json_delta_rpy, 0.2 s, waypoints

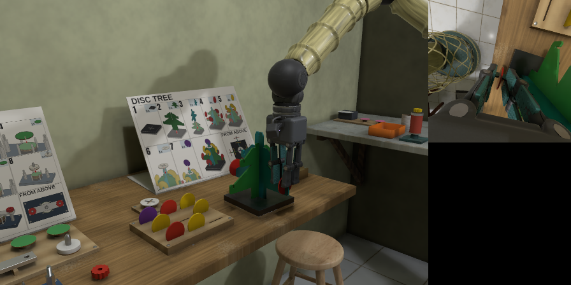R 537 129 104, -1 1 -100, 98 -18 -1, 22. Camera 102 863 411, 65 -72 -25, -75 -67 -2

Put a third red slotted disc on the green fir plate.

{"arm": {"position": {"x": 0.3, "y": -0.3, "z": 44.3}, "rotation": {"roll": 0.0, "pitch": -0.2, "yaw": 0.0}, "grip": 0.19}}
